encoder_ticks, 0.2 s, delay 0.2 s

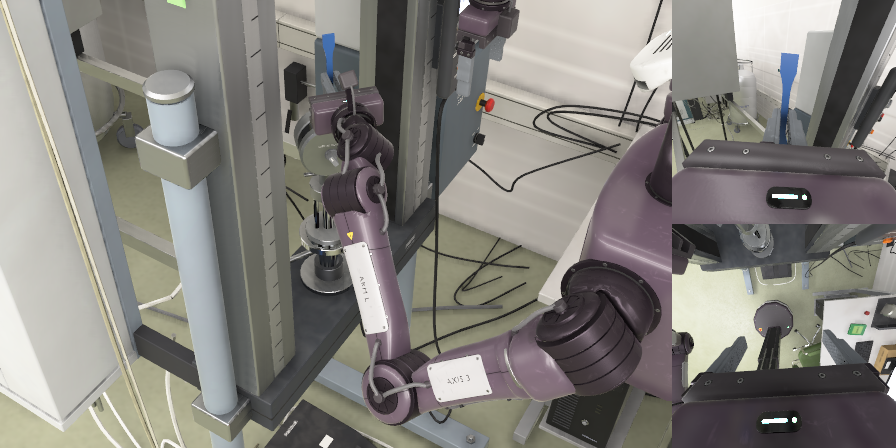R joints 170 19 -138 97 -84 69 138, 411 -172 536, 0 0 -100, 0 -100 0, 110. L joints 44 10 -26 104 -36 -36 51, 631 -73 495, 73 -69 -5, -69 -73 2, 10. Torso joints 944. Camera -16 927 1287, 39 -61 -69, -84 -54 0
3979,2267,480,3156,1090,2830,3614,110,2554,2161,1750,3230,1639,1638,2625,10,944

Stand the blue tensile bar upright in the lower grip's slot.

3980,2268,481,3158,1089,2830,3615,110,2559,2156,1736,3185,1660,1683,2588,0,944
